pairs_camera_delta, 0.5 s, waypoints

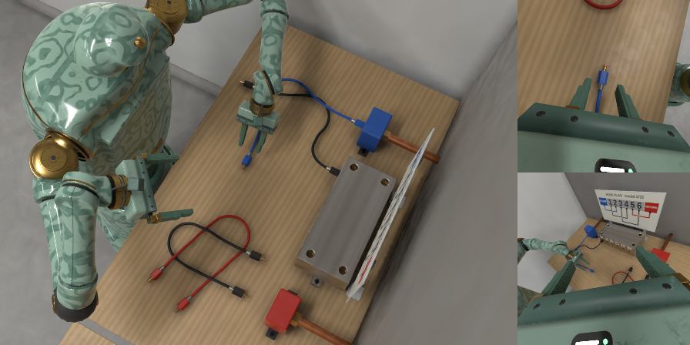R -165 27 1207, 81 -7 59, 28 92 -28, 110. L -24 -80 1685, -24 77 60, -92 -38 13, 44. Base. Camera 2415, 2 -38 -92

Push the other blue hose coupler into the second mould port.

R: position x=+0 y=+0 z=+0 | L: position x=-7 y=+37 z=+38 rotation rx=+0.2 ry=-0.5 rz=+0.4 | base forward=+0 left=+0 turn_left=+0.0
